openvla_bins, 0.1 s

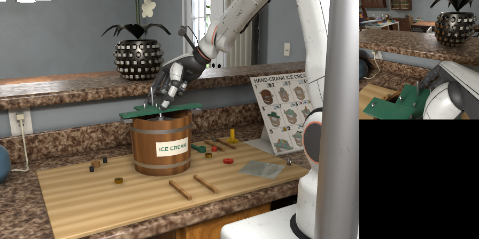R -71 -58 1143, -47 88 -4, -44 -19 87, 57, tips 21 14 177, 22 120 178, 9 64 89, -14 61 80, -31 59 72. Base. Camera 430, -3 -97 -24

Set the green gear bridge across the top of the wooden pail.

128 130 128 128 128 128 78 128 128 128 128 128 128 128 128 128 128 128 128 128 128 128 128 128 128
